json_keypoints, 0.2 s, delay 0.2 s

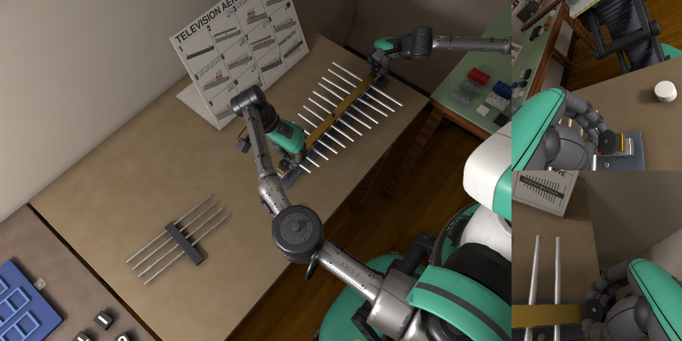R 532 -389 886, 0 0 -100, 86 -50 0, 21, tips 14 29 124, 24 64 125, 6 65 125, -10 40 62, -21 40 56. L 533 32 888, -1 -1 -100, 91 41 -1, 0, tips 5 -49 118, 24 -61 126, 8 -56 125, -10 -43 56, -22 -42 51. Base. Camera 232 502 1835, 32 -37 -87, -75 -66 0
{"right": {"points": [532.2, -389.4, 1005.6, 514.8, -378.5, 885.6, 550.0, -399.1, 885.6], "thumb": [14.4, 29.0, 124.1], "index": [24.1, 64.4, 125.0], "middle": [5.8, 65.2, 125.1], "ring": [-9.9, 40.4, 61.8], "little": [-20.8, 39.6, 56.3]}, "left": {"points": [533.7, 33.8, 1008.4, 542.1, 36.4, 888.3, 523.9, 28.1, 888.5], "thumb": [5.4, -49.0, 118.5], "index": [23.6, -61.0, 126.2], "middle": [7.5, -56.3, 125.3], "ring": [-9.8, -43.5, 55.5], "little": [-22.0, -42.1, 50.7]}, "base": [0.0, 0.0, 0.000]}

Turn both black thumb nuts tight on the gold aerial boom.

{"right": {"points": [533.1, -387.4, 1006.1, 525.0, -377.0, 886.1, 541.1, -397.1, 886.1], "thumb": [19.5, 60.4, 111.7], "index": [22.0, 51.3, 120.1], "middle": [5.8, 50.2, 118.2], "ring": [-9.8, 41.3, 57.3], "little": [-20.7, 39.7, 52.9]}, "left": {"points": [535.7, 40.4, 1006.2, 544.2, 44.6, 886.2, 526.0, 36.1, 886.3], "thumb": [17.2, -61.5, 113.3], "index": [20.9, -44.4, 120.1], "middle": [4.9, -43.9, 118.6], "ring": [-9.9, -43.0, 55.6], "little": [-21.4, -41.7, 50.7]}}
